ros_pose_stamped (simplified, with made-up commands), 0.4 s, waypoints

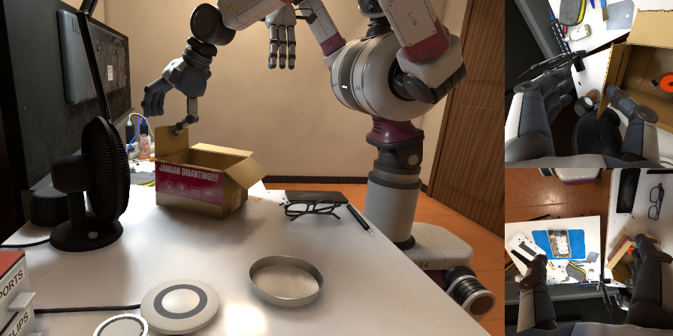R 457 47 325, 0 0 -100, 0 100 0, 126, tips 0 -75 145, 23 74 147, 0 74 147, -23 74 147. L 734 186 183, 44 -26 -86, -74 43 -51, 52, tips 0 36 145, 23 -34 146, 0 -34 146, -23 -34 146. Camera 641 975 301, -14 -95 -28, -99 13 6
right_pose: {position: {x: 0.4575, y: 0.0466, z: 0.3253}, orientation: {x: 0.000, y: 1.000, z: 0.000, w: 0.000}}
right_gripper: {position: 0.1261}
right_thumb: {thumb_x: 0.0000, thumb_y: -0.0753, thumb_z: 0.1451}
right_index: {index_x: 0.0230, index_y: 0.0736, index_z: 0.1467}
right_middle: {middle_x: 0.0000, middle_y: 0.0736, middle_z: 0.1467}
right_ring: {ring_x: -0.0230, ring_y: 0.0736, ring_z: 0.1467}
left_pose: {position: {x: 0.7337, y: 0.1859, z: 0.1833}, orientation: {x: -0.480, y: 0.836, z: -0.231, w: 0.132}}
left_gripper: {position: 0.0525}
left_thumb: {thumb_x: 0.0000, thumb_y: 0.0361, thumb_z: 0.1450}
left_index: {index_x: 0.0230, index_y: -0.0336, index_z: 0.1461}
left_middle: {middle_x: 0.0000, middle_y: -0.0341, middle_z: 0.1463}
left_ring: {ring_x: -0.0230, ring_y: -0.0341, ring_z: 0.1463}

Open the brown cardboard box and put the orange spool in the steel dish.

right_pose: {position: {x: 0.4577, y: 0.0465, z: 0.3253}, orientation: {x: 0.000, y: 1.000, z: 0.000, w: 0.000}}
left_pose: {position: {x: 0.7618, y: 0.1680, z: 0.1673}, orientation: {x: -0.480, y: 0.836, z: -0.232, w: 0.133}}
left_gripper: {position: 0.0521}
left_thumb: {thumb_x: 0.0000, thumb_y: 0.0353, thumb_z: 0.1454}
left_index: {index_x: 0.0230, index_y: -0.0341, index_z: 0.1462}
left_ring: {ring_x: -0.0230, ring_y: -0.0341, ring_z: 0.1462}
